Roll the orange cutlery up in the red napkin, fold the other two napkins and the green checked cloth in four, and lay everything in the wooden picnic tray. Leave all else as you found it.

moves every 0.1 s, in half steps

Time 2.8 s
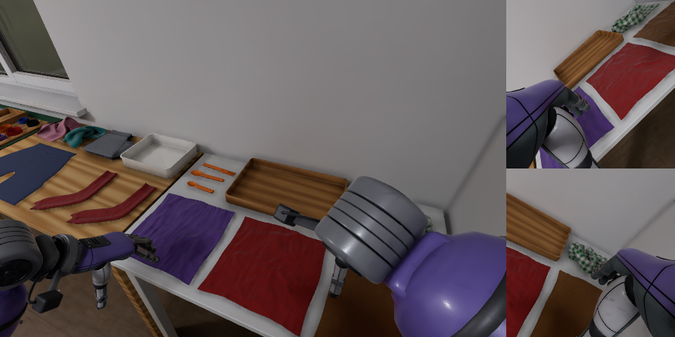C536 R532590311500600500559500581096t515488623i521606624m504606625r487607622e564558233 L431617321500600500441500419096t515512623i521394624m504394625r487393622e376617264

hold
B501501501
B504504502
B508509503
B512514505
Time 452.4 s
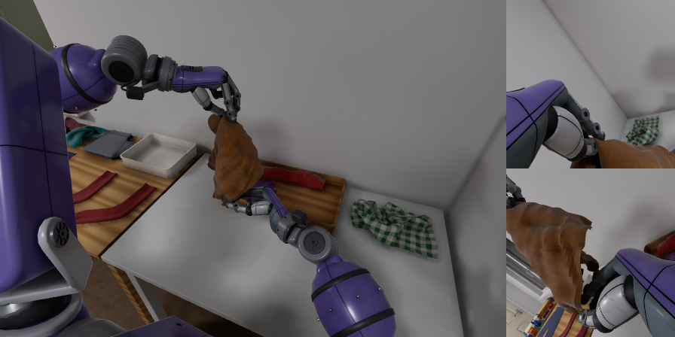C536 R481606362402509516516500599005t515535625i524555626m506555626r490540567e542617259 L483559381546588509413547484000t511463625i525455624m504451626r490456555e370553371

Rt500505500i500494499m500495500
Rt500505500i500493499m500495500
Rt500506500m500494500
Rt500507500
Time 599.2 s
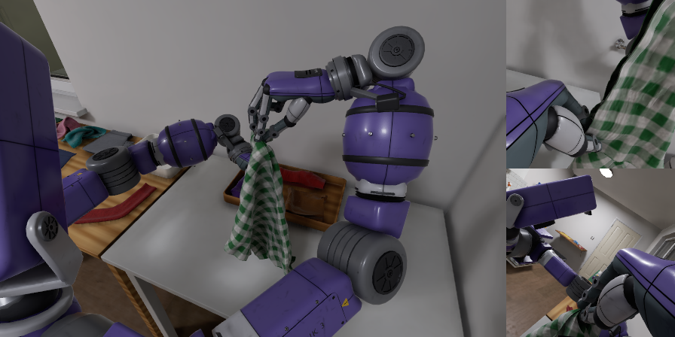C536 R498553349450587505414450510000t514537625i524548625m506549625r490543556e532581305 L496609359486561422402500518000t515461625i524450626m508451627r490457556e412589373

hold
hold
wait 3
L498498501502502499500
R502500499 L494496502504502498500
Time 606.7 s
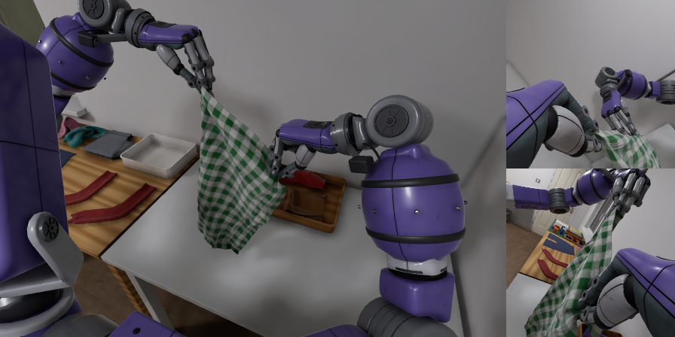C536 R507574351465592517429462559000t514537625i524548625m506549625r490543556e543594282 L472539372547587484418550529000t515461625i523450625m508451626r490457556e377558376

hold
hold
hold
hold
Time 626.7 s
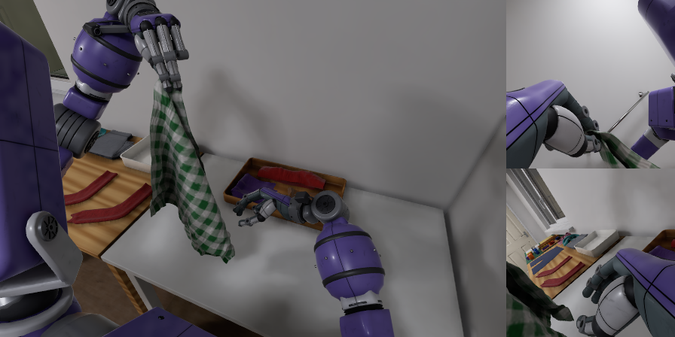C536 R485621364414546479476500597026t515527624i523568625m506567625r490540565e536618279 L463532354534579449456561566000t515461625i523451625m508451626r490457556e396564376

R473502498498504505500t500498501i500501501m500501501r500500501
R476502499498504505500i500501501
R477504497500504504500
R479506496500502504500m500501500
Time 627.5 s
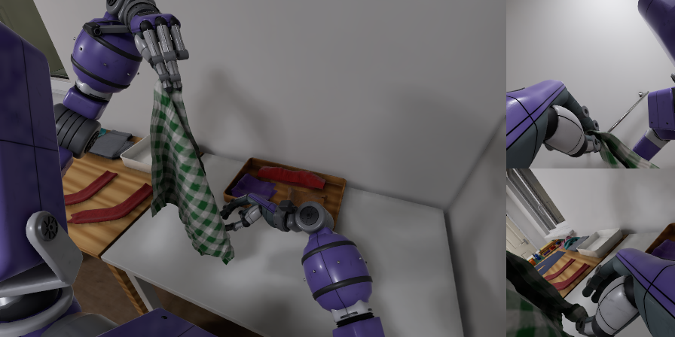C536 R476623362411541481480500598028t515525625i523568626m507568625r490540566e535622276 L463532354534579449456561566000t515461625i523451625m508451626r490457556e396564376

R490504496
R492504497
R493504499
R495502498
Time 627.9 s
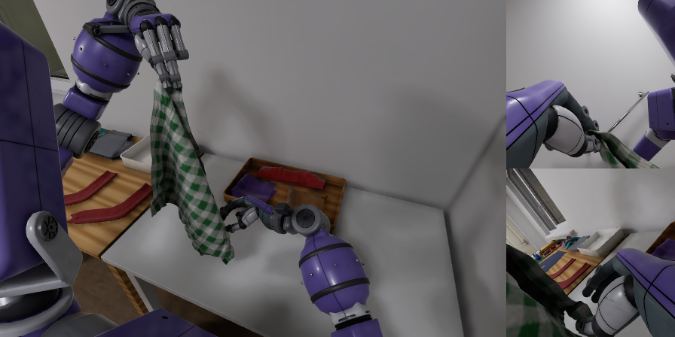C536 R474624362411541482480500598028t515525625i523568626m507568625r490540566e535622275 L463532354534579449456561566000t515461625i523451625m508451626r490457556e396564376

hold
R500500500500502500500
hold
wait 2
R497502499
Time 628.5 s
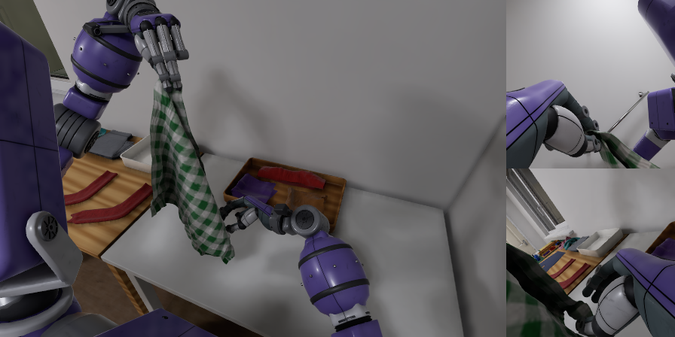C536 R474624362411541482481500598028t515525625i523568626m507568625r490540566e535622275 L463532354534579449456561566000t515461625i523451625m508451626r490457556e396564376

R496502500
R493502499
R490502498
R490504498
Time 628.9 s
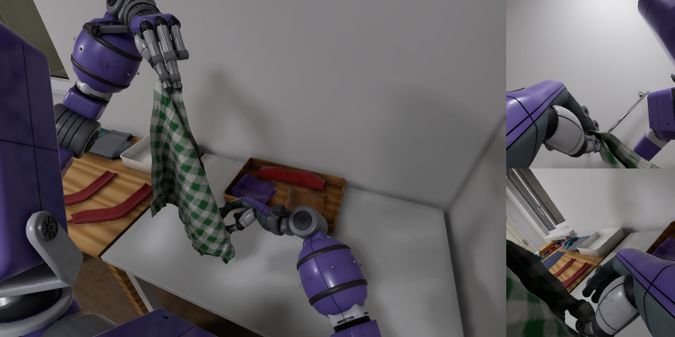C536 R473624361411541482481500598028t515525625i523568626m507568625r490540566e535623275 L463532354534579449456561566000t515461625i523451625m508451626r490457556e396564376

R493504499
R493502499
R495502498
R497502499
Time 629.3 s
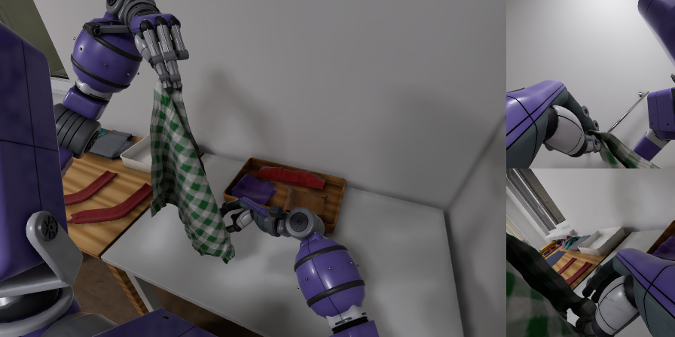C536 R471625361411541482481500598028t515525625i523568626m507568625r490540566e535623275 L463532354534579449456561566000t515461625i523451625m508451626r490457556e396564376

hold
hold
Rt500506500i500494500m500495500
hold
Rt500506500i500493500m500495500
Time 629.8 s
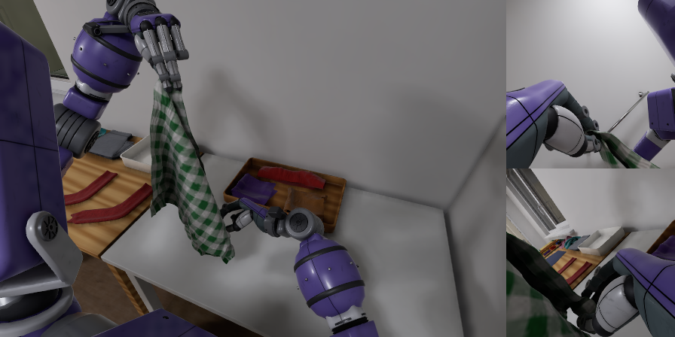C536 R471625361411541482481500598018t515530625i524563626m507564625r490540566e535623275 L463532354534579449456561566000t515461625i523451625m508451626r490457556e396564376

Rt500505500i500493500m500495500
Rt500505500i500493500m500495500
Rt500505500i500493500m500495500
Rt500505500i500493500m500495500
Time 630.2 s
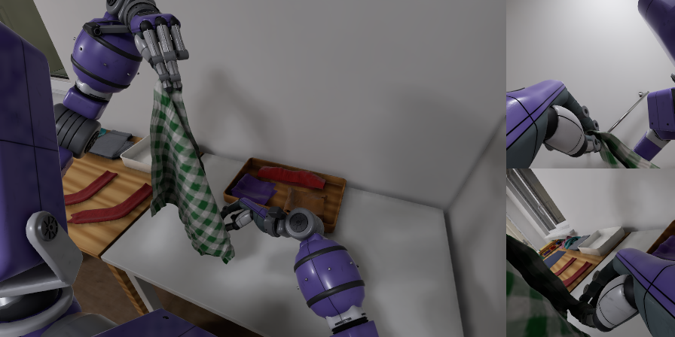C536 R471625361411541482481500598005t515536625i524555626m507558625r490540566e535623275 L463532354534579449456561566000t515461625i523451625m508451626r490457556e396564376

Rt500505500i500493499m500495500
Rt500505500i500492498m500494500
Rt500506500m500494500
Rt500508499m500494499
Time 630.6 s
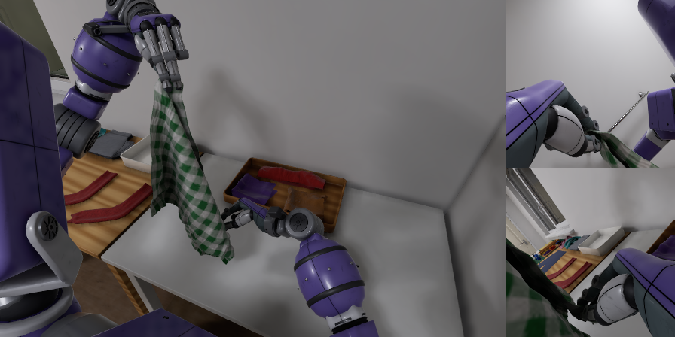C536 R471625361411541482481500598000t515539626i525550626m507552626r490540566e535623275 L463532354534579449456561566000t515461625i523451625m508451626r490457556e396564376

Rm500494499
Rt501511497i498494498m499495498r500500499
Rt502518494i496491497m498492496r500500497
Rt502523491i495489496m498490494
Rr500500497
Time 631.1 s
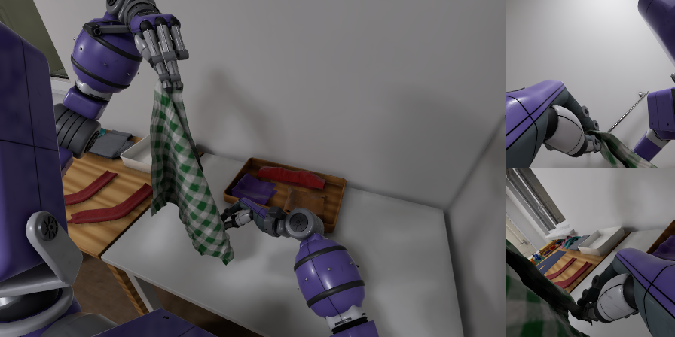C536 R471625361411541482481500598000t514540626i524549625m505550626r490541564e535623275 L463532354534579449456561566000t515461625i523451625m508451626r490457556e396564376

Rr500500497
hold
Rr500500497
hold
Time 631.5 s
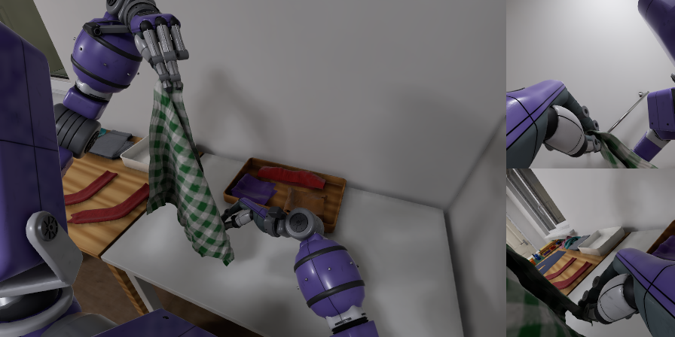C536 R471625361411541482481500598000t513540626i523548625m505550626r490541560e535623275 L463532354534579449456561566000t515461625i523451625m508451626r490457556e396564376

Rr500501497
Rr500501497
hold
Rr500501498
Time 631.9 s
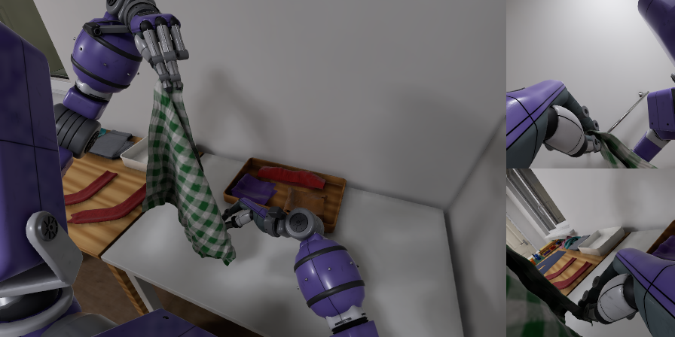C536 R471625361411541482481500598000t513540626i523548625m505550626r490542557e535623275 L463532354534579449456561566000t515461625i523451625m508451626r490457556e396564376

hold
Rr500501499
hold
hold
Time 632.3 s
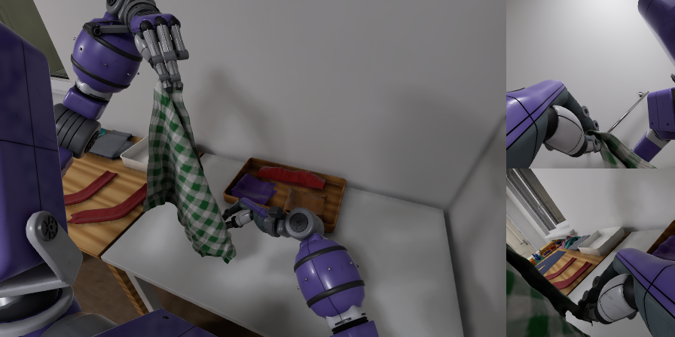C536 R471625361411541482481500598000t513540626i523548625m505550626r490543555e535623275 L463532354534579449456561566000t515461625i523451625m508451626r490457556e396564376

hold
hold
hold
hold
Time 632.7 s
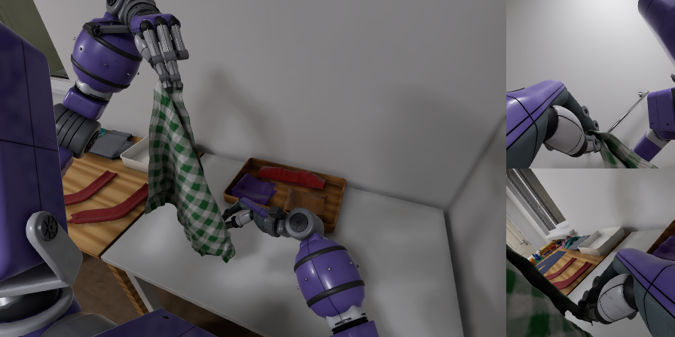C536 R471625361411541482481500598000t513540626i523548625m505550626r490543555e535623275 L463532354534579449456561566000t515461625i523451625m508451626r490457556e396564376

hold
hold
hold
R501498502 L498500501
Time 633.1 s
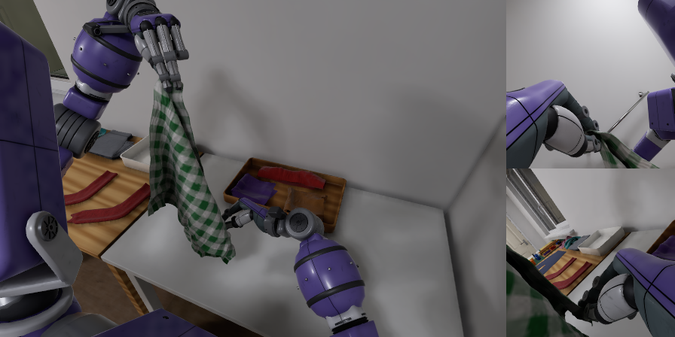C536 R471625361411541482481500598000t513540626i523548625m505550626r490543555e535623275 L463532354534579449456561566000t515461625i523451625m508451626r490457556e396564376

R503496503e506490504 L499500503
R508492508501500497500e507486506 L496500506
R513488510501502493500e505488507 L494500507500498500500
R516482513503502492500e504488509 L493502509502496499500
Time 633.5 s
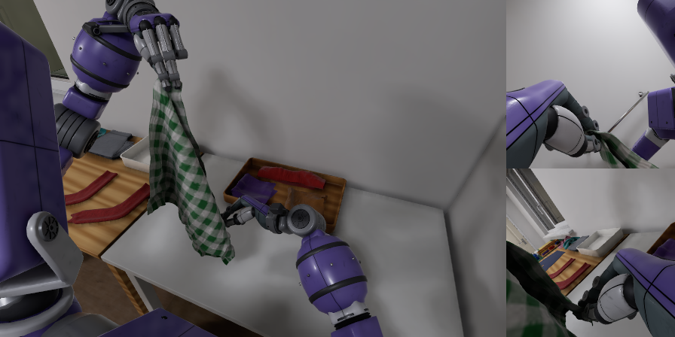C536 R473624362411543483481500598000t513540626i523548625m505550626r490543555e536621276 L462532355534579449456561566000t515461625i523451625m508451626r490457556e396564376

R519480514503502492500 L492504512503496501500
R522478517504504490500 L491502515
R522478517504504490500 L491502515501496502500
R522478517502502490500 L491502515501496502500
